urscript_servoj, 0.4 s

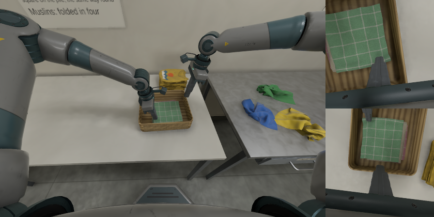R joints 114 34 -115 105 -69 66 -30, 591 -132 166, -1 17 -98, 100 5 0, 0. L joints 108 23 -122 116 95 -51 -1, 518 43 59, 1 -17 -98, -100 -4 0, 0. Torso joints 654. Base. Head 0 49. Camera 134 -1 576, 66 0 -75, 0 -100 0
servoj([1.9823, 0.5985, -2.0136, 1.8278, -1.1997, 1.1453, -0.5319]) # right
rq_move(255) # right
servoj([1.8851, 0.4003, -2.1338, 2.0206, 1.6544, -0.8837, -0.0105]) # left
rq_move(255) # left
set_torso([0.654])
set_base([0.000, 0.000, 0.0000])
set_head([-0.0007, 0.8503])

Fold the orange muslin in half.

servoj([1.9921, 0.5671, -2.0162, 1.8238, -1.1725, 1.1813, -0.5118]) # right
servoj([1.9233, 0.5168, -2.0438, 2.0204, 1.8363, -0.8913, -0.1781]) # left
set_base([0.000, 0.000, -0.0001])
set_head([-0.0007, 0.8476])
